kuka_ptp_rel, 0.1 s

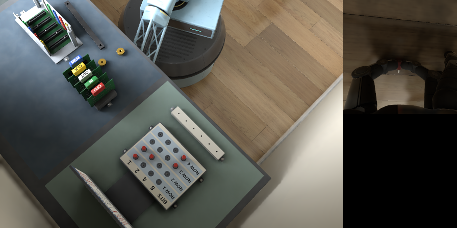R joints 10 107 45 21 126 -60 -53, 932 -37 5, -1 -3 -100, -47 -88 3, 5, tips 0 -16 158, 30 115 165, 0 12 160, -30 114 165. Torso joints 35. Base. Camera 997 209 1783, -31 -4 -95, -28 96 4

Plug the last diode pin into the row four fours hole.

PTP_REL {A1 -0.02, A2 0.02, A3 0.01, A4 -0.05, A5 0.01, A6 -0.02, A7 -0.02}
GRIP(0.0)
SET_index({index_x 0.0, index_y -2.3, index_z 1.2})
SET_middle({middle_x 0.0, middle_y -1.2, middle_z 0.3})
SET_ring({ring_x 0.0, ring_y -2.2, ring_z 1.2})
